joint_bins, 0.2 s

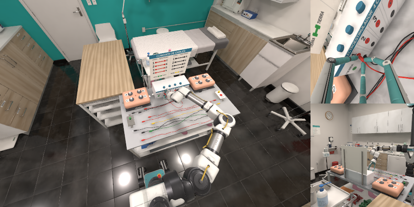R joints 98 60 -95 87 -113 47 35, 781 -322 84, 69 4 -72, -72 -3 -70, 17, tips 0 -22 200, 8 8 201, -8 8 201. Torso joints 260. Base. Camera 147 -29 971, 53 -14 -84, -27 -96 0

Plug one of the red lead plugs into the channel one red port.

128 126 129 124 130 128 126 5 128 128 128 128 128 128 128 128 128 128 128 128 128
